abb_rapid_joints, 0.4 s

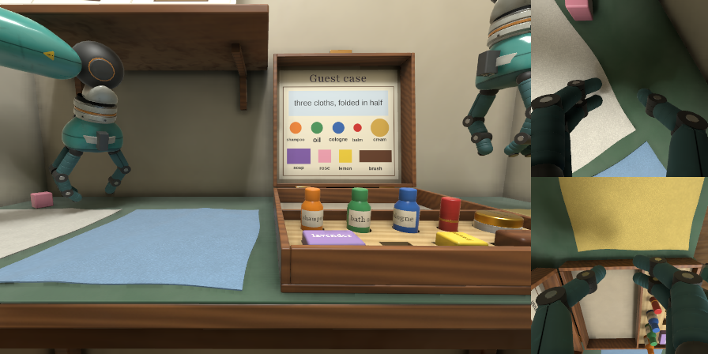R joints 98 87 -45 98 -82 107 37, 513 -359 128, 1 -1 -100, -100 0 -1, 32, tips 0 -25 146, 12 24 147, -12 24 147. L joints 113 76 -80 94 -105 88 9, 616 350 43, 24 31 -92, 81 -59 1, 42, tips 0 30 146, 12 -29 147, -12 -28 147. Torso joints 337. Base. Head 0 7. Camera 182 0 119, 99 0 -12, 0 -100 0
T_ROB_R: MoveAbsJ [97.5,87.0,-44.6,97.9,-82.0,106.7,37.1], vmax, fine, tool0;
T_ROB_R: g_MoveTo 31.8;
T_ROB_R: Set_thumb [0.0,-25.1,145.6];
T_ROB_R: Set_index [11.5,23.8,146.9];
T_ROB_R: Set_middle [-11.5,23.9,146.6];
T_ROB_L: MoveAbsJ [113.2,76.1,-79.6,94.2,-104.9,87.9,9.3], vmax, fine, tool0;
T_ROB_L: g_MoveTo 41.7;
T_ROB_L: Set_thumb [0.0,30.1,145.7];
T_ROB_L: Set_index [11.5,-28.7,146.7];
T_ROB_L: Set_middle [-11.5,-28.5,147.0];
Set_torso [336.8];
Set_base [0.0,0.0,0.0];
Set_head [-0.1,6.8];

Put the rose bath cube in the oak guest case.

T_ROB_R: MoveAbsJ [97.5,86.9,-44.7,97.9,-82.1,106.7,37.1], vmax, fine, tool0;
T_ROB_R: g_MoveTo 31.2;
T_ROB_R: Set_thumb [0.0,-24.6,145.5];
T_ROB_R: Set_index [11.5,23.1,146.8];
T_ROB_R: Set_middle [-11.5,23.7,146.5];
T_ROB_L: MoveAbsJ [112.0,80.6,-80.8,86.4,-101.9,84.1,1.0], vmax, fine, tool0;
T_ROB_L: g_MoveTo 41.9;
T_ROB_L: Set_thumb [0.0,29.5,145.6];
T_ROB_L: Set_index [11.5,-28.9,146.7];
T_ROB_L: Set_middle [-11.5,-28.6,146.9];
Set_base [0.0,-0.3,0.0];
Set_head [-0.1,6.9];
